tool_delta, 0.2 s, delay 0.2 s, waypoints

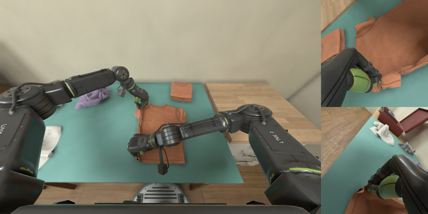R -114 511 170, -25 97 1, -97 -25 5, 0, tips 14 38 126, 20 52 126, 4 52 126, -12 47 122, -27 49 109. L -117 469 420, -20 98 -3, -98 -20 -9, 0, tips 14 -40 125, 21 -48 125, 4 -50 125, -13 -47 122, -28 -49 109. Base. Head 0 48. Camera 1366, 0 74 67, 100 0 0

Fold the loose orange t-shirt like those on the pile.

R500497497500500500501t503522492i500488496m501493497r500500500l500500500 L501493496500500500500t503481493i499508496m500504498r500500500l500500500 B499500500 E501500
